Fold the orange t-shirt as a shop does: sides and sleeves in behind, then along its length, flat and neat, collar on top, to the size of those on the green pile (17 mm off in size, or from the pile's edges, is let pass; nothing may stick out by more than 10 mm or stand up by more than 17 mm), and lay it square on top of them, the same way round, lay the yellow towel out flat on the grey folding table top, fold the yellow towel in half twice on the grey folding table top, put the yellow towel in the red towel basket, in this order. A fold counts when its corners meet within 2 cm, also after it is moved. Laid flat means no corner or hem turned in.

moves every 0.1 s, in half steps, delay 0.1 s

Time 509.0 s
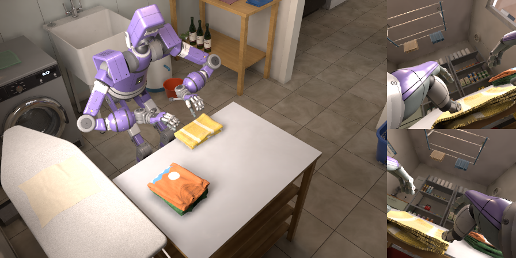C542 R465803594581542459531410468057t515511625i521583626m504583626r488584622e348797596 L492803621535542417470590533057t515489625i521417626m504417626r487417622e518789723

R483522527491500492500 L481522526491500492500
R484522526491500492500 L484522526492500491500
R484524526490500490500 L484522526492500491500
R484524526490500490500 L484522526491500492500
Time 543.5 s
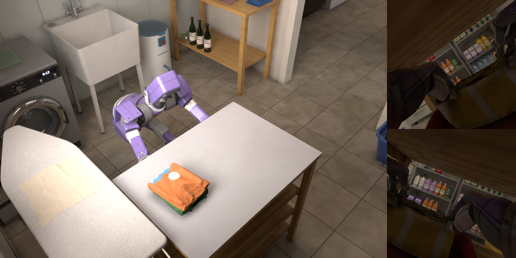C542 R543870529563575478553438443006t515531625i522551626m508552626r487547622e426850567 L570870556540579453446562558001t516464626i521447626m508448627r487453621e518869661

R499500502
L500500500
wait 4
R503498500
hold
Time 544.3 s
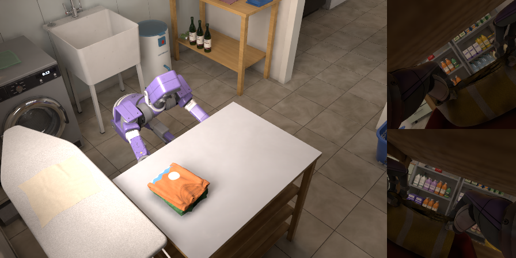C542 R542870530562575478554439442006t515531625i522551626m508552626r487547622e425850566 L570870556540579453446561558001t516464626i521447626m508448627r487453621e518870662

hold
hold
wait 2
R501492498495500496500 L501490498495500496500
R503482497492500491500 L504482495489500491500
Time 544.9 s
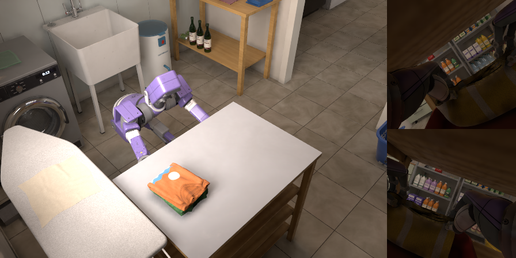C542 R543870530562575478554438442006t515531625i522551626m508552626r487547622e425850567 L570870556540579453446562558001t516464626i521447626m508448627r487453621e518870662

R504478495489500488500 L505480494488500490500
R505480494488500490500 L507480495490500490500
R507480495488500490500 L507478495490500490500
R505480494489500488500 L504478495489500488500
